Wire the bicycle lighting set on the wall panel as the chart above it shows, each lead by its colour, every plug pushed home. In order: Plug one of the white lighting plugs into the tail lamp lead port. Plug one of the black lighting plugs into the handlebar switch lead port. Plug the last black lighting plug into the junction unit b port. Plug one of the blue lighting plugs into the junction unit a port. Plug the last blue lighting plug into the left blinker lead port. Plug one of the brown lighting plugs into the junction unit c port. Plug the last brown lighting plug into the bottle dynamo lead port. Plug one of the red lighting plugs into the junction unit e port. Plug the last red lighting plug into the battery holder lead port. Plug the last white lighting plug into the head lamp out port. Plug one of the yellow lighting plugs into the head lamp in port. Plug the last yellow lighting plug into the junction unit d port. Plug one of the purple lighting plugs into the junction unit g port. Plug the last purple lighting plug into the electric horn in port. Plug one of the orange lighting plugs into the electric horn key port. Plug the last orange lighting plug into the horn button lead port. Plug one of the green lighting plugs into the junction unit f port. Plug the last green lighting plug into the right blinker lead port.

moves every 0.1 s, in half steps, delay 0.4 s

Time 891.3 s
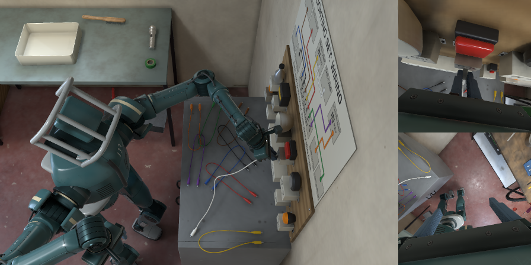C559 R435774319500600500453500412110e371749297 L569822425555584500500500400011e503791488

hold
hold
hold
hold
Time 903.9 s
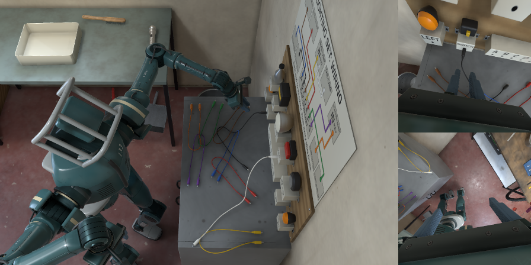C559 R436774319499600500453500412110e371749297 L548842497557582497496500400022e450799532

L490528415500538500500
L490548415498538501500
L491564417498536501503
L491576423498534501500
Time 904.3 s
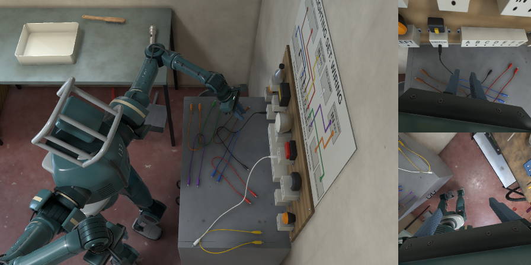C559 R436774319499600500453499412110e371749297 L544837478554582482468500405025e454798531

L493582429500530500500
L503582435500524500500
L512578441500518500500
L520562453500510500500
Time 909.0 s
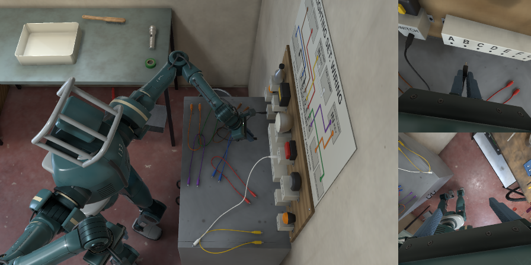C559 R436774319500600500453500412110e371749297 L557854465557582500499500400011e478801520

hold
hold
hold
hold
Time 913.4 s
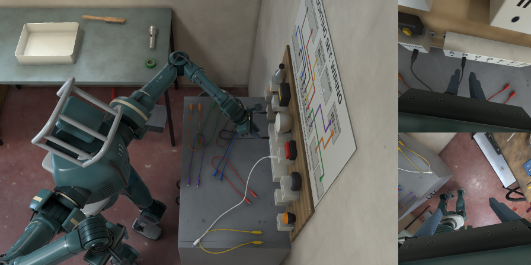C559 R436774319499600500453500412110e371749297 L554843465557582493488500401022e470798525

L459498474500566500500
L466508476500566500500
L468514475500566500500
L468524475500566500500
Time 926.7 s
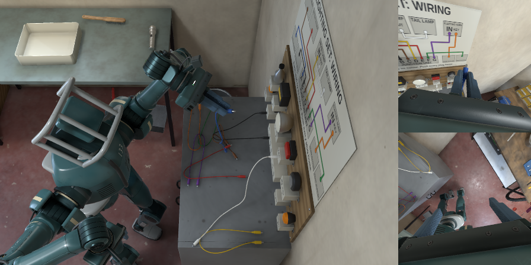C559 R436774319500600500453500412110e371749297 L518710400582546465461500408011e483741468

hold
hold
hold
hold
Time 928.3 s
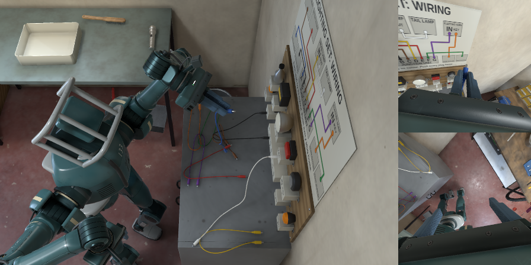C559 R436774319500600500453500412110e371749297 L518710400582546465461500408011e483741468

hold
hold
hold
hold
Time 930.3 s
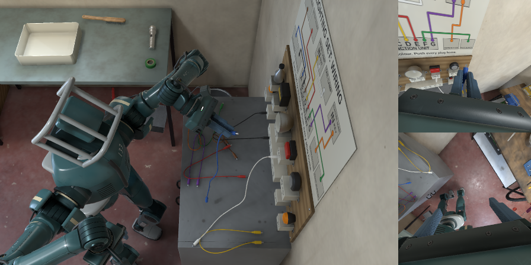C559 R436774319500600500453500412110e371749297 L524749404582545466462500408011e494763487

L530602576505488515500
L529600579507486514500
L529598579505486515500
L529598579505486515500
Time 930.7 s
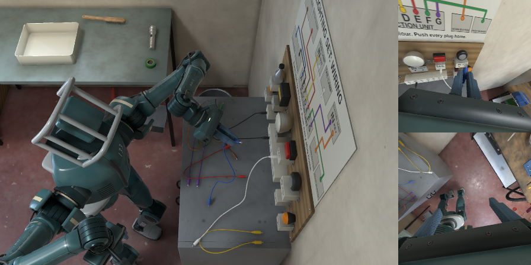C559 R436774319500600500453500412110e371749297 L530773414581551471466499406011e493777500

L531600578503486516500
L528600577503488516500
L528598577503488516500
L529596579503486516500
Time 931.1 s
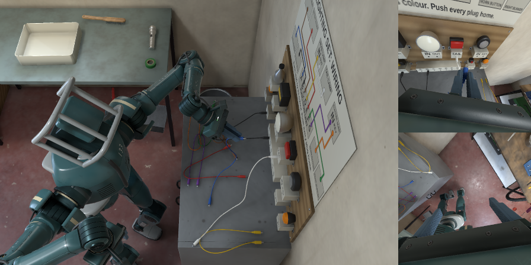C559 R436774319500600500453500412110e371749297 L535792428578560479474500403011e488786510

L529598579503486516500
L529598579501486516500
L529596579501486516500
L533594578502486518500
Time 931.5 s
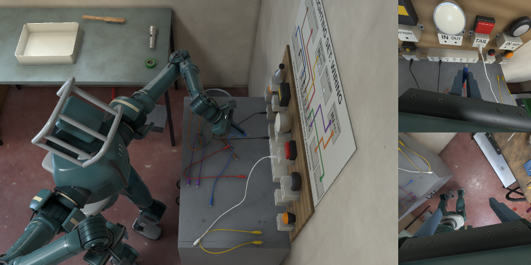C559 R436774319500600500453500412110e371749297 L541816448571570489485500401011e475797522

L545592565501490516500
L557584548499492511500
L558566527500494506500
L552546510
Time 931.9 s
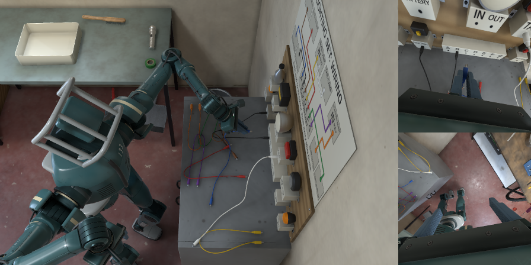C559 R436774319500600500453500412110e371749297 L547837465563578497495500400011e467800526

L536526500
L521512499
L508504499
hold
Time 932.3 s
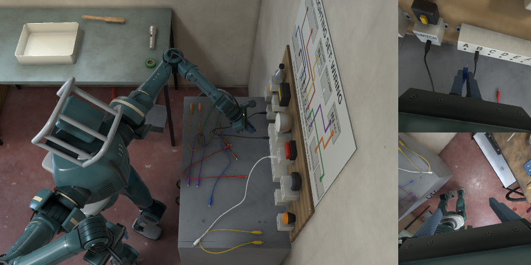C559 R436774319500600500453500412110e371749297 L558853474557582500500500400011e472800523

hold
hold
hold
L510498505
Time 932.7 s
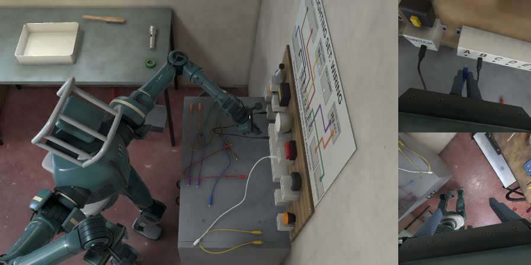C559 R436774319500600500453500412110e371749297 L562855474557582500500500400011e474800522

L522496509
L526496508
L522498503
L521500499
L523500499
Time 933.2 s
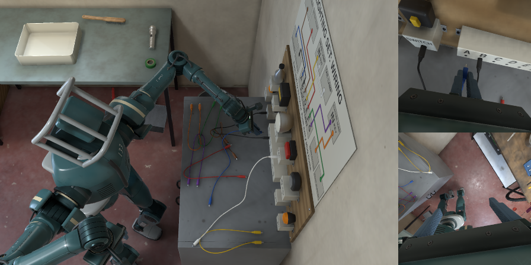C559 R436774319500600500453500412110e371749297 L563855475557582500500500400011e475800522

L528500501
L534502501501500497500
L532502500
L522500501
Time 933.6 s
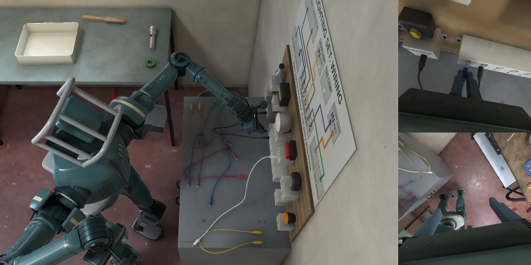C559 R436774319500600500453500412110e371749297 L567855476557582500500500400011e477800520

hold
hold
L511498501
L503498501498500494511
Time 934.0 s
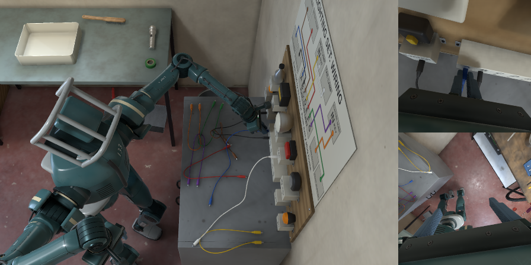C559 R435774319500600500453500412110e371749297 L569855476555583500500500400011e479800518

L500498500
hold
hold
L496498501
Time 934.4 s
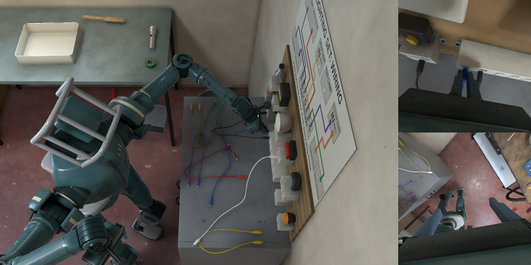C559 R436774319500600500453500412110e371749297 L569855476555583500500500400011e479800519

L479486501
L456468500
L424456501
L402454498500506500500
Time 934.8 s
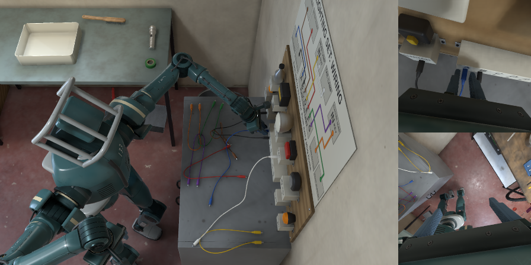C559 R436774319500600500453500412110e371749297 L569855476557582500500500400022e478800519

L395452479502520499500
L400450456502536499500
L420454434501552502500
L442462423501562502503e490506501
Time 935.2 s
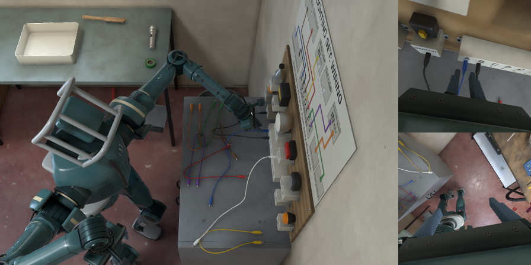C559 R436774319499600500453500412110e371749297 L558848475557582499500500400022e468800526

L454474416500568500500e506504498
L456486416500568500500e514502493
L455498418500566500500e522500490
L456508420500566500500
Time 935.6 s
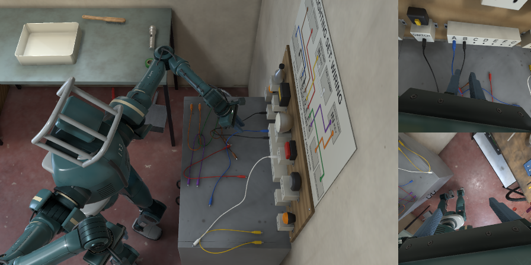C559 R436774319499600500453500412110e371749297 L541839467556582487477500403022e460800529

L454522421500566500500
L455534423498566501500
L453546423498566501500
L453556425500566500503
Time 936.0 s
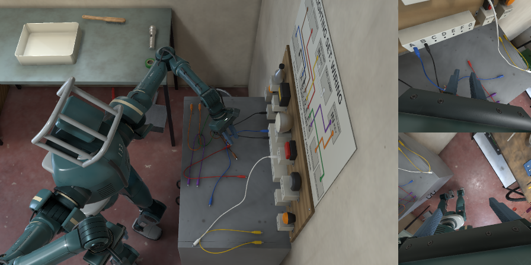C559 R436774319500600500453500412110e371749297 L532836449543582462434500425025e463800528

L451570426500566500500
L453578425500564500500
L456584426499554498500e570510440
L461582429499542498500e565512436
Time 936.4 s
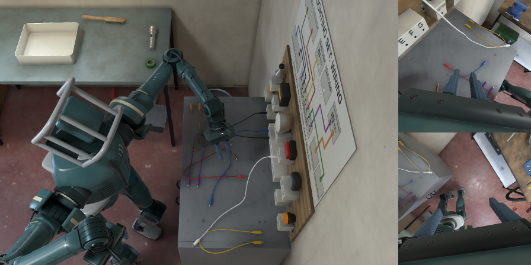C559 R436774319500600500453500412110e371749297 L522844430517582445404499470025e475799522

L471566440500526500500
L479550452500514500500
L489530468
L494516483
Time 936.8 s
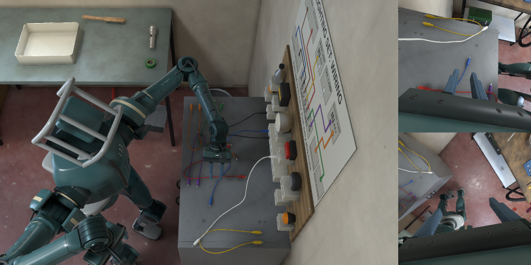C559 R436774319500600500453499412110e371749297 L514859415494582443400499509028e486801513

L498506494500500500500
hold
hold
L503516497500498500500
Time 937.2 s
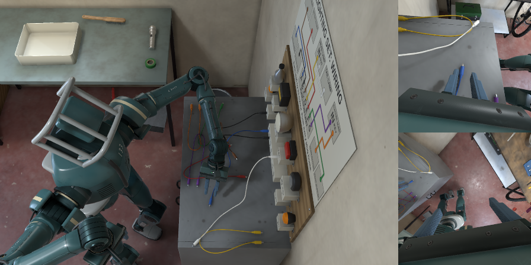C559 R436774319500600500453500412110e371749297 L510870404487582444403500522028e495804503

L504532494500496500500
L504538494
L503532497
L500524500
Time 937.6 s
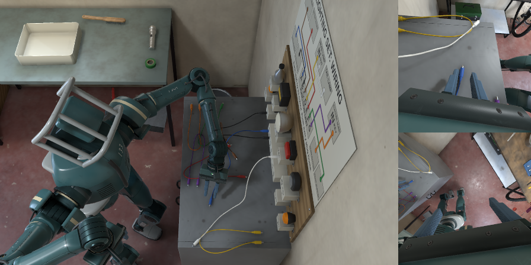C559 R436774319500600500453500412110e371749297 L510871404487582444403500522028e495805502

L498518501
L500510500
hold
hold
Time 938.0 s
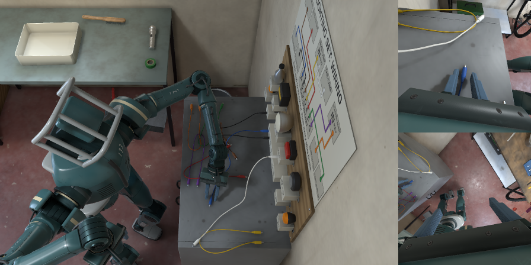C559 R436774319500600500453500412110e371749297 L510878403488582444402500521028e497807500

L500498500500500500472
hold
hold
hold
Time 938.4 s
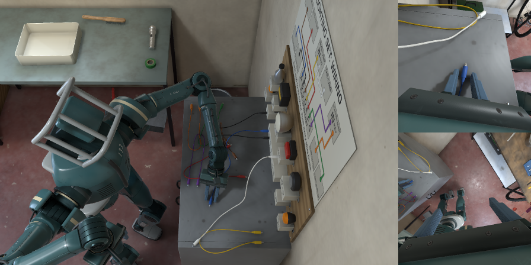C559 R436774319500600500453500412110e371749297 L510880403488582444402500521028e497808500

hold
hold
hold
hold
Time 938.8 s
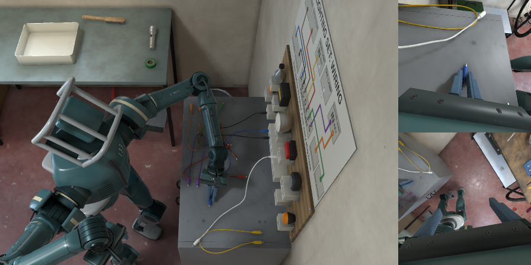C559 R436774319500600500453500412110e371749297 L510880403488582444402500521011e497808500

hold
L504476511500498500500
L507450527500492500500
L513422544500484500500
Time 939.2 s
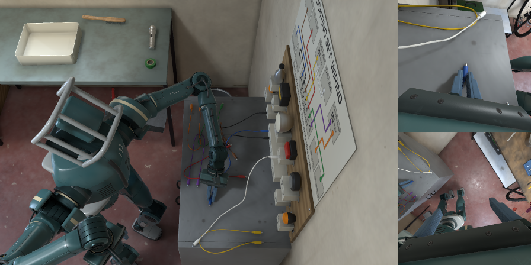C559 R436774319500600500453500412110e371749297 L510880403488582444402500521010e497808500

L516406558500476500500
L519394568500466500500
L520392571501460502500
L521394573501458502500
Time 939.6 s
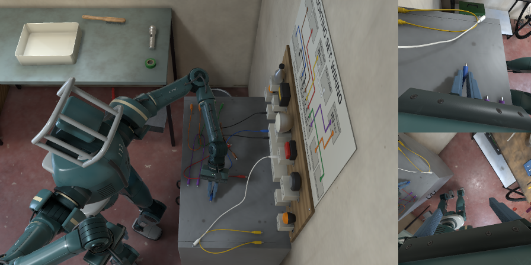C559 R436774319499600500453500412110e371749297 L512870408491582444401500515010e492804506

L521396575500458500500
L525398578500458500500
L527402584500456500500
L530410593501456502500e444514528
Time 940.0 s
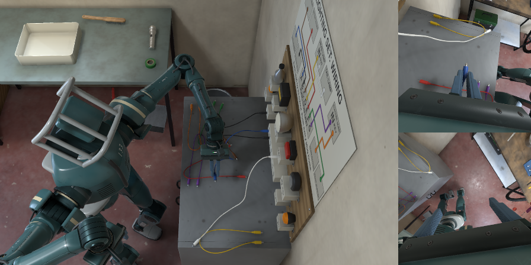C559 R436774319499600500453500412110e371749297 L515850421505582443400500491010e481800517

L535418602501456502500e450518521
L537422608502456499500e460516514
L537424610502456499500e467510514
L538428612502456499500e479508507
